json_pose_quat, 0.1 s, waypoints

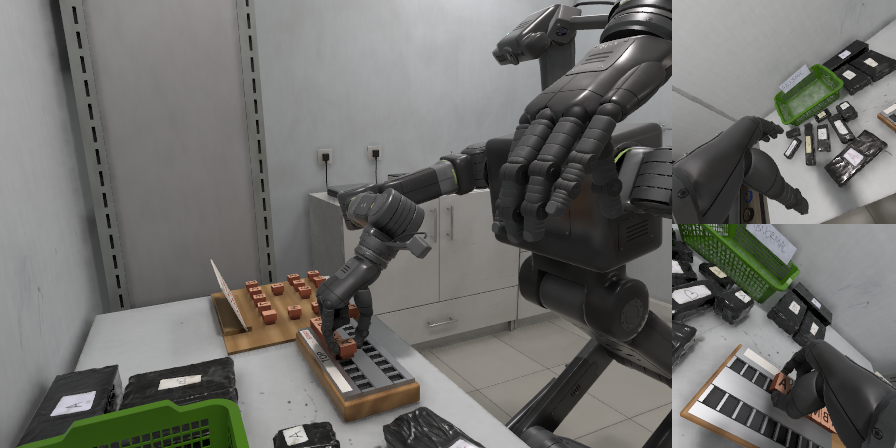R 558 56 74, 0 0 -100, 100 -1 0, 12, tips 16 28 124, 15 66 126, 7 45 63, -10 42 56, -22 41 51. L 498 398 336, 0 0 -100, -100 0 0, 96, tips 15 12 123, 21 -106 124, 4 -106 125, -13 -107 122, -28 -104 102. Base. Camera 808 664 415, -36 -91 -21, -92 38 -5
{"right": {"position": [0.558, 0.056, 0.074], "rotation": [0.000, -0.712, -0.702, 0.001], "gripper": 0.012, "thumb": [0.016, 0.028, 0.124], "index": [0.015, 0.066, 0.126], "middle": [0.007, 0.045, 0.063], "ring": [-0.010, 0.042, 0.056], "little": [-0.022, 0.041, 0.051]}, "left": {"position": [0.498, 0.398, 0.336], "rotation": [0.001, 0.707, -0.707, -0.001], "gripper": 0.096, "thumb": [0.015, 0.012, 0.123], "index": [0.021, -0.106, 0.124], "middle": [0.004, -0.106, 0.125], "ring": [-0.013, -0.107, 0.122], "little": [-0.028, -0.104, 0.102]}, "base": [0.000, 0.000, 0.000]}

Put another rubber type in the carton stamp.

{"right": {"position": [0.558, 0.055, 0.060], "rotation": [0.000, -0.715, -0.699, 0.000], "gripper": 0.000, "thumb": [0.016, 0.031, 0.123], "index": [0.015, 0.063, 0.125], "ring": [-0.011, 0.042, 0.056], "little": [-0.021, 0.040, 0.053]}, "left": {"position": [0.497, 0.398, 0.336], "rotation": [0.000, 0.707, -0.707, 0.000]}}
